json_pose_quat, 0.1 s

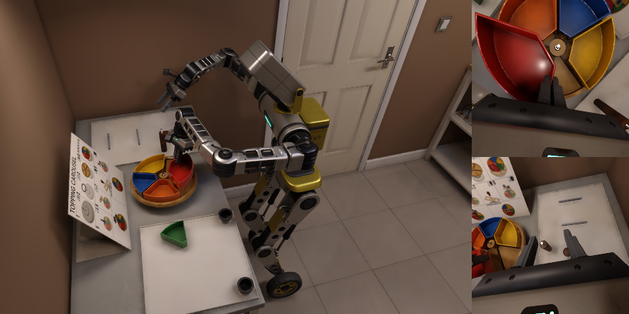R 512 -284 236, 71 9 -70, 13 -99 0, 52. L 491 -30 129, 25 13 -96, 48 -88 0, 3. Base. Camera 579 1116 1188, -21 -71 -68, -97 26 3
{"right": {"position": [0.512, -0.284, 0.236], "rotation": [0.024, -0.919, -0.059, -0.389], "gripper": 0.052}, "left": {"position": [0.491, -0.030, 0.129], "rotation": [0.034, -0.959, -0.246, -0.137], "gripper": 0.003}, "base": [0.000, 0.000, 0.000]}

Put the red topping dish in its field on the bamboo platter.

{"left": {"position": [0.490, -0.030, 0.128], "rotation": [0.036, -0.959, -0.246, -0.137], "gripper": 0.000}}
